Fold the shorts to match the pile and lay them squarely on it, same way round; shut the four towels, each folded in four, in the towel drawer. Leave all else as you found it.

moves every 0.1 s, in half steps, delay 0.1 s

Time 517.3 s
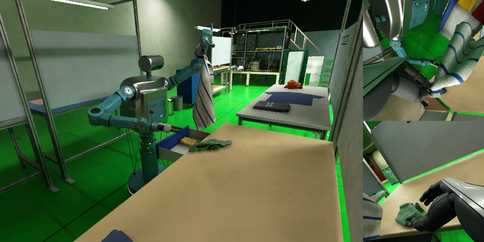C520 R488625543568538562569496427042t515519624i521576625m504577625e367597534 L537518607522544413586449496000t516462624i522449626m505452625e531539681

R500498500487492502500i500502500 L503500501493488519500
R500496500485492501500 L504500503494488520500
R500496500485490501500 L504500503495486522500e511514519
R500494500485490501500 L501500502493486523500
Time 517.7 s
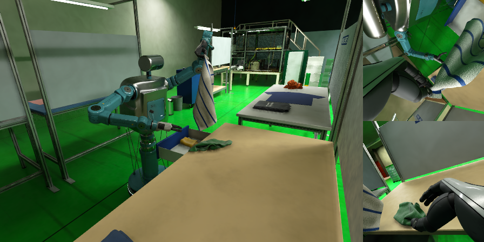C520 R488625543565545562572490432044t515517624i521576626m504576625e368593532 L538518607524543413592461506000t516462624i522449626m505452625e533543683

R499494503483490501500 L503500501494484525500
R499494503481490502500 L503500501492482526500
R500494500480488500500 L501498502491482528500m501513492
R500494500479488501500 L501500502491482528500
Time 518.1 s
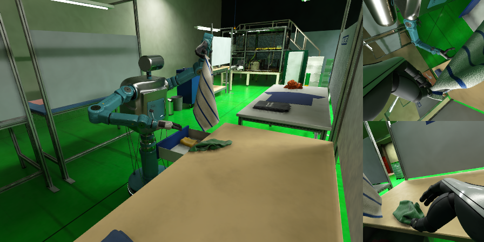C520 R487624543560553560577482439044t515517624i521576625m504576625e369593532 L538518607526544414596479519000t515462624i522449626m505452625e536547688

R499496503479488501500 L503500501491482528500
R499494503480488500500 L503500501491482528500
R499494503480488500500 L501500502492482530500
R499494503479488501500 L500498500493480528500
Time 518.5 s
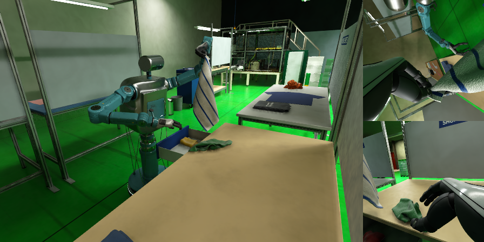C520 R487623543554562556582474449044t515517624i521576625m504576625e369593532 L539518608529544415595501532000t515462624i522449626m504452625e539552692

R499494503479488503500 L500498500493480528500e506514531
R500494504481490502500 L500500500491482528500
R499494503480490500500 L500500500490482529500
R499498503479488501500 L502502499489480528500
